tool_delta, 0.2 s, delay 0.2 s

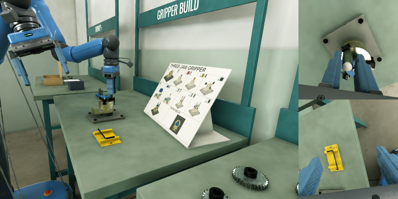R -284 66 510, 39 91 -15, -86 30 -42, 94. L -173 179 858, 0 100 0, -17 0 -99, 25. Base. Camera 305, 1 24 97, 100 -3 0

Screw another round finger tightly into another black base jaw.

R500500500 L491486467500501490506 B500500500
